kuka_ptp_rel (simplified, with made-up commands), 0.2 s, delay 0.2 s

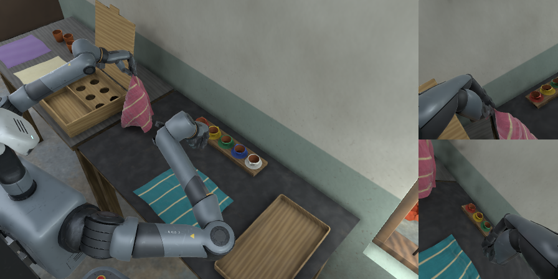R joints 44 64 -32 127 53 -87 56, 562 -181 1012, -1 1 -100, 100 6 -1, 0, tips 15 41 121, 24 51 125, 6 50 124, -13 51 121. L joints 53 63 -31 99 67 -57 30, 705 212 1091, 24 -27 -93, -92 24 -30, 0, tips 16 -41 124, 24 -49 125, 6 -47 124, -13 -47 121. Torso joints 599. Base. Camera -137 -661 1945, 59 35 -73, 52 -86 0

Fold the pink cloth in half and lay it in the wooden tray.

L: PTP_REL {A1 3.23, A2 -0.77, A3 -1.11, A4 1.63, A5 -2.59, A6 -3.49, A7 3.33}
